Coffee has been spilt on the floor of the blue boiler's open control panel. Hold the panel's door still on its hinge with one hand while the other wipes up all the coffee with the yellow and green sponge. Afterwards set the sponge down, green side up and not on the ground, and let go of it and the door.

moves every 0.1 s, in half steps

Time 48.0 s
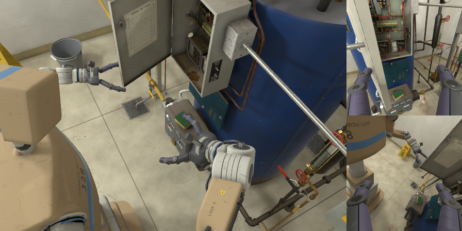C556 R506689358437554556546467583126t500426646i500574647e515659269 L452742462598514514514500401126t500575646i500425646e341743418

L544496454500492500500
L544496456500492500500
L546496458500492500500i500501500
L548496462500492500500
L550498464500494500500
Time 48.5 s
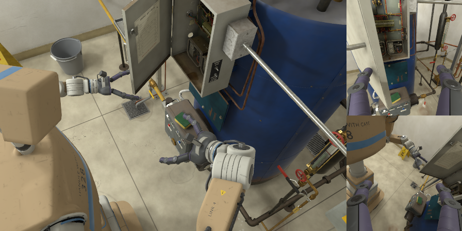C556 R506689358437554556546467583126t500426646i500574647e515659269 L465741451597514522522500402126t500574646i500426647e352752409

L550498464500494500500
L552498466500492500500
L552498472502492500500
L550498474500492500500
L544498478500494500500i500500501
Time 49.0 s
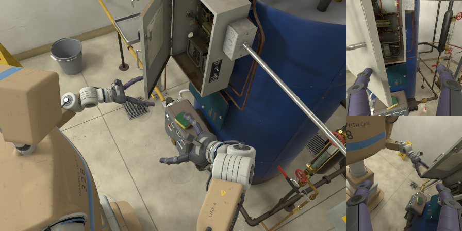C556 R506690357437554556546467583126t500426646i500574647e515659269 L480742444595514529529500404126t500574646i500426646e369758396

L532496484500496500500i500500501
L518496490500496500500i500501500
L506498496i500501500
L496498500
L482498504
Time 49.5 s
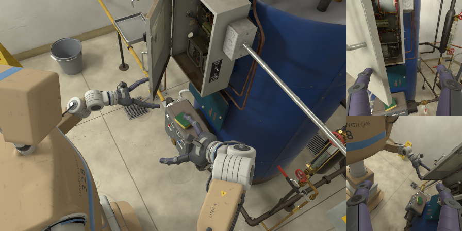C556 R506689357437554556546467583126t500426646i500574647e515660269 L483741442594514531531500405126t500574646i500426647e376758390

L470498508
L478498506
hold
hold
hold
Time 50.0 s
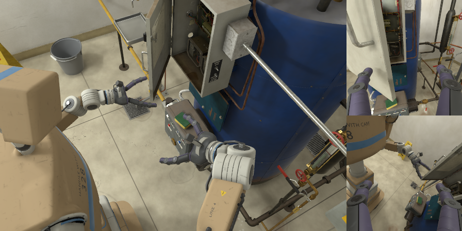C556 R506690357437554556546467583126t500426646i500574647e515660269 L480742443594514531531500405126t500574646i500426647e372758391

hold
hold
L494498502
L494498504
hold
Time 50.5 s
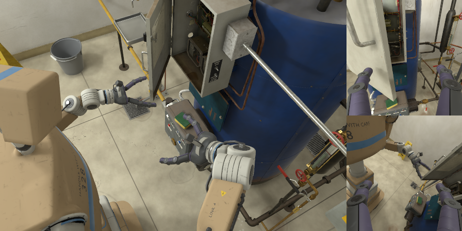C556 R506689357437554556546467583126t500426646i500574647e515660269 L480742443594514531531500405126t500574646i500426647e372758392

hold
hold
hold
R496502500 L498504500
R496510500e502516508 L496510500e500512506
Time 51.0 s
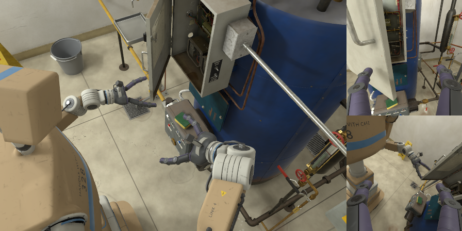C556 R506690358437554556546467583126t500426646i500574647e515660269 L480742444594514531531500405126t500574646i500426647e372758392

R496516498e502526510 L496516498e498524510
R496522500e502530510 L498522498e500530510
R496528500e502534510 L498526500e502532508
R496534500e502540508 L498534500e502538506
R496540500e502544508 L498540500e500542506
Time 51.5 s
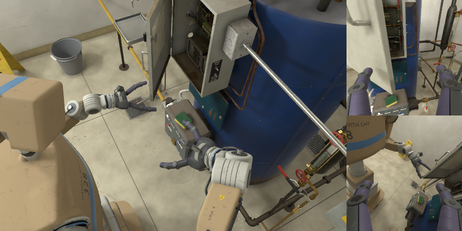C556 R506698358437554556546467583126t500426646i500574647e516669270 L480750443594514531531500405126t500574646i500426647e371766393

R496546498e502548508 L496546500e498542504
R496550498e504552506 L496550498e498540500
R496546500e504548506 L498546498e500540500
R498538498e502542506 L498538500e502540504
R496534498e500540508 L498536500e502540506
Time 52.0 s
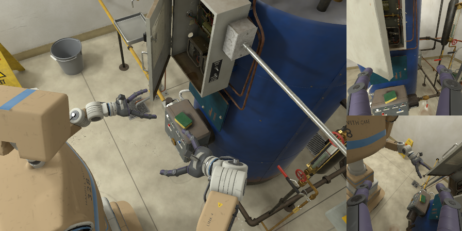C556 R506711357437554556546467583126t500426646i500574647e517683271 L480763443594514531531500405126t500574646i500426647e370777394

R496536500e500540506 L498536500e502540506
R496540500e500542506 L498538500e502542504
R496538500e502542506 L498538500e502540504
R496536500e500540506 L498536498e502540504
R496538500e500540506 L496538498e502540504
